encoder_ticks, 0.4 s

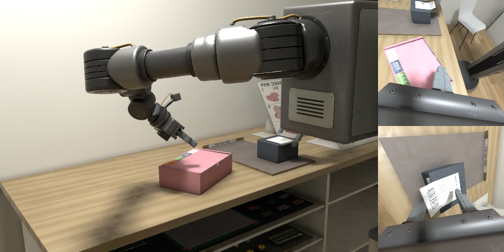R joints 95 42 -122 121 -53 -39 -112, 525 -275 105, 50 2 -87, 87 4 50, 67. L joints 82 42 -97 89 -49 36 39, 520 162 157, -21 -72 -66, -96 27 0, 0. Torso joints 795. Base. Camera -491 819 492, 82 -52 -23, -54 -84 -3
3123,2528,665,3423,1450,1599,773,67,2984,2527,940,3061,1489,2452,2490,0,795,0,0,2048

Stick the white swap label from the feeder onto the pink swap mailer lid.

3139,2528,653,3444,1445,1593,794,28,2982,2527,940,3061,1491,2451,2488,0,798,0,0,2048
